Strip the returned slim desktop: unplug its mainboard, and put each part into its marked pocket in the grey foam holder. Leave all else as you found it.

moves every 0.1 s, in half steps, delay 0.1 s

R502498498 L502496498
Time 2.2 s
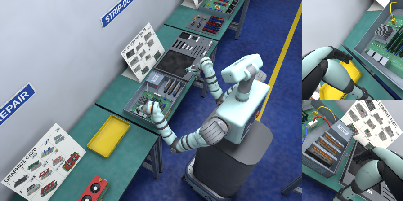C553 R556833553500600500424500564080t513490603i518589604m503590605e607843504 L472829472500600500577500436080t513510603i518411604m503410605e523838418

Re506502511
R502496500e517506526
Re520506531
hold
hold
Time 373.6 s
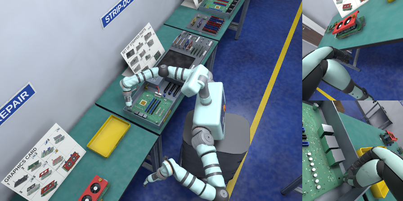C553 R444862507500600500500500400001t513529604i514550605m505537553e508820559 L486847367500600500596500529080t513510603i518411604m503410605e572821340

R504480503500544500500e517478538
R505476505500554500500
R505474505500556502500
R504484503498534502500
R502492502498510500500
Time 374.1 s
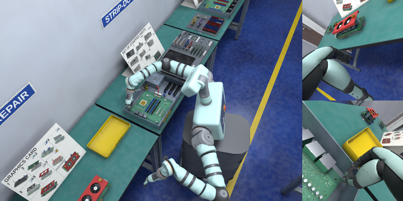C553 R445857507500600500458500409001t513529604i514550605m505537553e513814569 L486846367500600500596500529080t513510603i518411604m503410605e572821340

R502498502
R502498500500500500500
R504496501
hold
R504496503500504500500
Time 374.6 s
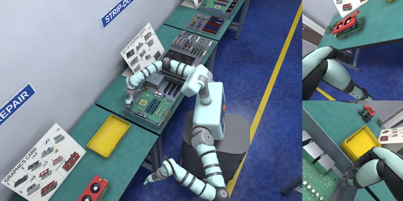C553 R445857507500600500456500410001t513529604i514550605m505537553e513813570 L486847367500600500596500529080t513510603i518411604m503410605e572821340

R503490505500526500500
R505480507500550500500
R506478509500560502500
R508478512500562502500
R512474523500558500500
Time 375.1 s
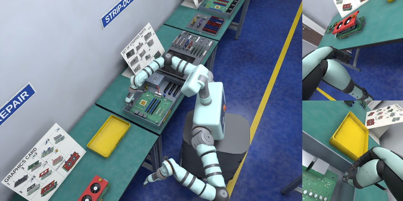C553 R445853509500600500426500433001t513529604i514550605m505537553e516806574 L486847367500600500596500529080t513510603i518411604m503410605e572821340

R518470542500554500500
R531476578500544500500e547458542
R543486609500534500500
R549492622500530498500
R550496625498530498500
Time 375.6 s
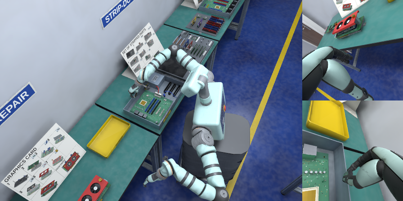C553 R452848528499600500405499470001t513529604i514550605m505537553e527795584 L486847367500600500596500529080t513510603i518411604m503410605e572821340

R548498624500530498500
R549498622500530498500
R553498621500530498500
R557498622500530498500
R559498620500530498500
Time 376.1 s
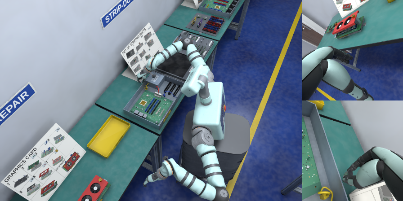C553 R466848562499600500400499498001t513529604i514550605m505537553e551794599 L486847367500600500596500529080t513510603i518411604m503410605e572821340

R564498617500530498500
R569498614500532498500
R569498610502532498500
R571498610502532498500
R573498611500532498500
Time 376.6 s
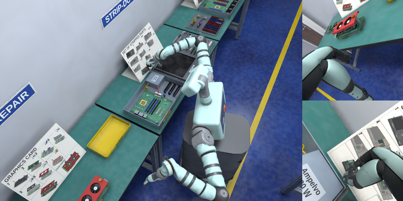C553 R483848593500600500404500528001t513529604i514550605m505537553e576794604 L486846367500600500596500529080t513510603i518411604m503410605e572821340

R576496607500530500500
R579496604500530500500
R584498599500532498500
R589498596502532498500e560502486
R594496591502532498500e560506484
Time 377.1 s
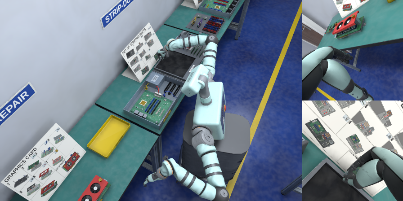C553 R505849622500600499416500555001t513529604i514550605m505537553e596793601 L486846368500600500596500529080t513510603i518411604m503410605e572821340

R599496583500532500500
R602498582500532500500
R602498580500532498500
R603498578500532498500e539502479
R605496576502530498500e535506481
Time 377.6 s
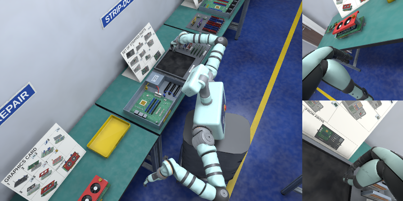C553 R533848646500600499437501578001t513529604i514550605m505537553e611793595 L486846368500600500596500529080t513510603i518411604m503410605e572821339

R608496573502530498500e530502482
R610496569500532500500e526500485
R611496565500530500500e523502486
R614496562502530498500e519504488
R617496558502530498500e514504491
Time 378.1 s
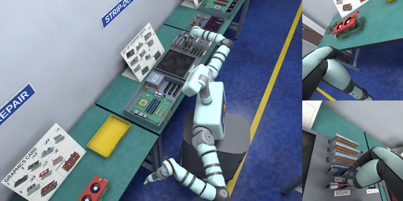C553 R563848666499600499462501592001t513529604i514550605m505537553e620794590 L486846368500600500596500529080t513510603i518411604m503410605e572821339

R615498556500530498500e509506494
R617498556500530498500
R617496555502530498500
R616498554502530498500
R610506553502528498500
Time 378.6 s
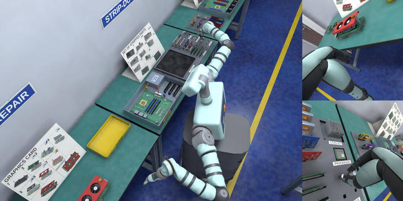C553 R595848682500600499490501599001t513529604i514550605m505537553e622796589 L486846368500600500596500529080t513510603i518411604m503410605e572821339

R583528541502520498500
R552548525502514498500
R524544513
R507530504
R500512500
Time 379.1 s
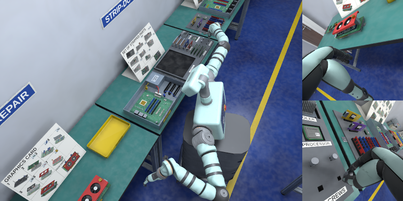C553 R611858690500600500504500600001t513529604i514550605m505537553e618803594 L486846368500600500596500529080t513510603i518411604m503410605e572821339

R500500498500500500500
hold
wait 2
Rt503510497m500501499
R498496498
R499496496
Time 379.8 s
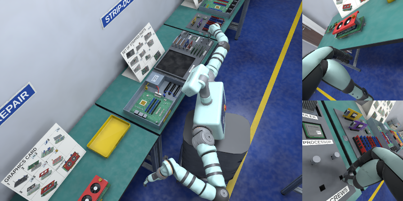C553 R611860690500600500504500600001t514529604i514550605m505537553e617803594 L486846368500600500596500529080t513510603i518411604m503410605e572821339

hold
hold
hold
Rt500511497
R502500498
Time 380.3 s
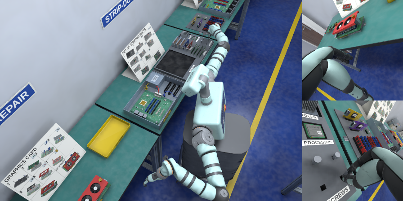C553 R611860689500600500504500600002t515529604i514550605m505538552e617803594 L486846368500600500596500529080t513510603i518411604m503410605e572821339

R502504498
R503506496
R500506498
R500506498
R500506498
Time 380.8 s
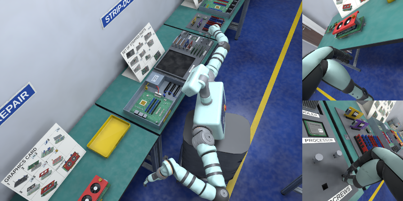C553 R611862689500600500504500600002t514529605i514550605m505538552e617804594 L486846368500600500596500529080t513510603i518411604m503410605e572821339

R502506498
R502504498
R500504498
R500502498
R502496498
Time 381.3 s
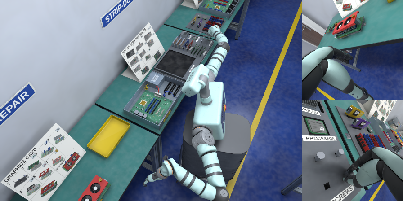C553 R611864689500600500504500600001t514530605i514550605m505538552e617805594 L486846368500600500596500529080t513510603i518411604m503410605e572821339

hold
hold
R500498498
hold
hold
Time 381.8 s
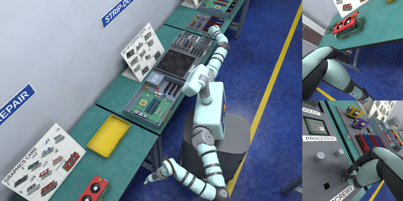C553 R611863689500600500504500600001t514530605i514550605m505538552e617805594 L486846368500600500596500529080t513510603i518411604m503410605e572821339

R500496498t501509497i501489496
Rt500504499i500495499
Rt500499500i500501500
hold
Rt500498500i500501500
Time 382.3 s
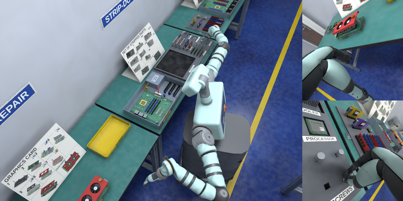C553 R611863689500600500504500600003t513528605i513551606m505538552e617804594 L486846368500600500596500529080t513510603i518411604m503410605e572821339

Rt500498500i500502500
Rt500496500i500504500
R502496498t500494500i500506500m500499504
Ri500504500m500498506
Ri499502500m500500505
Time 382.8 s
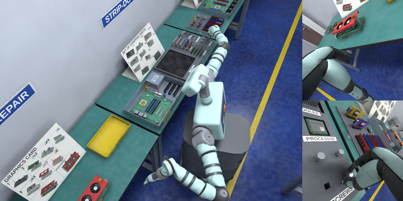C553 R611863689500600500504500600011t513523605i513556606m505537554e617804594 L486846368500600500596500529080t513510603i518411604m503410605e572821339

Rm500500505
Rm500500504
R502490498500496500500m500499503
R502478498500490500500t499500500m500500502
R496460497500478500500
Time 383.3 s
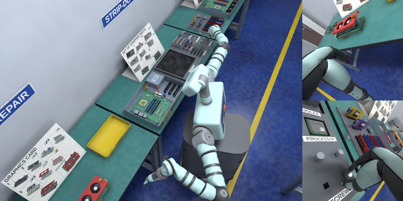C553 R611862689500600500501500600013t513521605i513558606m505536561e618804594 L486846368500600500596500529080t513510603i518411604m503410605e572821339

R491440492500464500500
R466438477500462502500m500500501
R429456457500472502500
R402474441500482500500t500501500i500499500
R391486435500486500500
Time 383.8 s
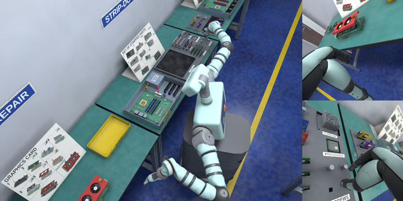C553 R600850683500600500474500597013t512521605i513558606m505536562e622802591 L486846368500600500596500529080t513510603i518411604m503410605e572821339

R387494432500486502500
R385498432500486502500e500478492
R387498432498486502500e492482500
R388496430498486502500e484484507
R388496426498486502500e482484511
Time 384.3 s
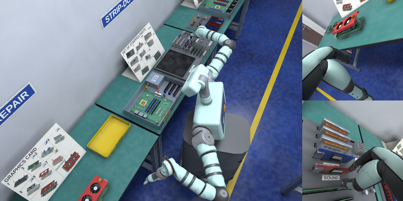C553 R569849665501600501462500593011t513522605i513557606m505536562e624793587 L486846368500600500596500529080t513510603i518411604m503410605e572821339

R393498423498486502500e479488512
R398498418498484502500e477492514
R401496415500484502500e472496517
R404496411500484502500e470496518
R409498406498484502500e465498521
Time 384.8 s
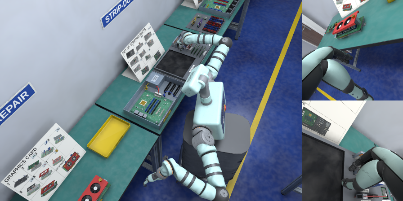C553 R540848643501600501449500586011t513522605i513557606m505536562e618790590 L486846368500600500596500529080t513510603i518411604m503410605e572821339

R411498404498484502500e458502526
R413496405500486502500e449504528
R416496401500484500500e443504529
R423496397498484500500e437508528
R431496390498484502500
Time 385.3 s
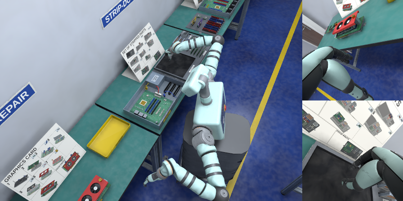C553 R515848616501600501437500578011t513522605i513557606m505536562e606790597 L486846368500600500596500529080t513510603i518411604m503410605e572821339

R440496386498484502500
R449496381500484500500
R457496379500484500500
R462496376498484502500
R464496374498484500500
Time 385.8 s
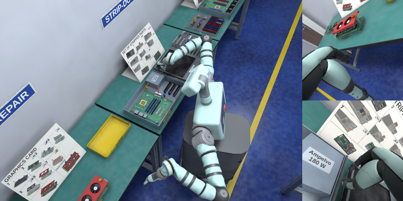C553 R500848583500600501426500568011t513522605i513557606m505536562e585793603 L486846367500600500596500529080t513510603i518411604m503410605e572821339

R468494375500484500500e387506495
R473496374500484500500e381498482
R477496373498486502500
R481496372498486502500
R487496371498486500500
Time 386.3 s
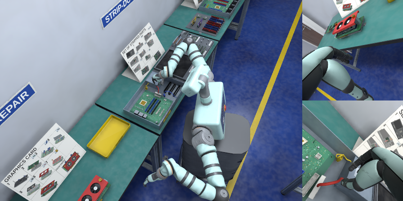C553 R492847548500600500418500557011t513522605i513557606m505536562e554794600 L486846367500600500596500529080t513510603i518411604m503410605e572821339

R496496371500486500500
R500496371500486500500
R502494370498486500500
R504494370498486500500
R504496372498486500500
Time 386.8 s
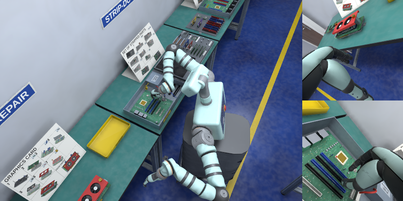C553 R491847512500600501411500545011t513522605i513557606m505536562e524788577 L486847367500600500596500529080t513510603i518411604m503410605e572821340

R503504374498484502500e442498386
R504516378498484502500e449518392
R503536403496488499500e460534408
R502560441e469550441
R501564476
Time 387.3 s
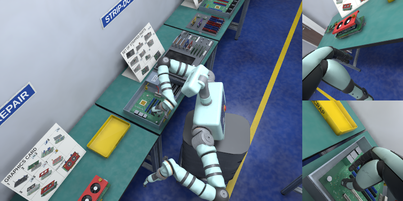C553 R491853481500600501406500535011t513522605i513557606m505536562e508787546 L486847367501600500596500529080t513510603i518411604m503410605e572821339

R501544494
R502524502
hold
hold
R502498500
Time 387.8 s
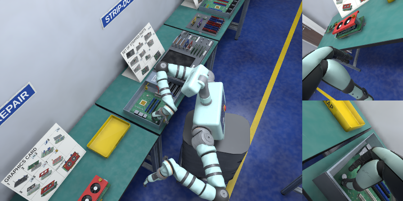C553 R491862479500600500406500534011t513522605i513557606m505536562e505795542 L486847367500600500596500529080t513510603i518411604m503410605e572821340

hold
R504500503
R503504505500498502500
R503512505
R504518503
R502518500
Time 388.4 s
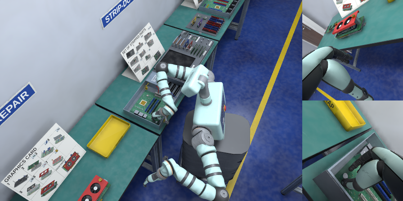C553 R491864480500600500406500533011t513522605i513557606m505536562e505797542 L486847367500600500596500529080t513510603i518411604m503410605e572821340

R502516502
R502510502
hold
hold
Rt500504500i500495500
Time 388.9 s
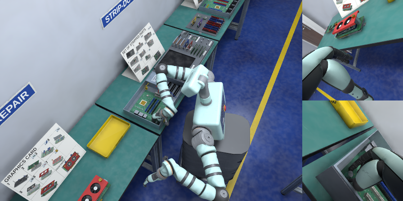C553 R491868480500600500406500533011t513522605i513557606m505536562e504800542 L486847367500600500596500529080t513510603i518411604m503410605e572821340

Rt500506500i500493500
R502498500i500493500
Rt500506500i501493500
Rt500505500i500497500
Rt500503499i501495498
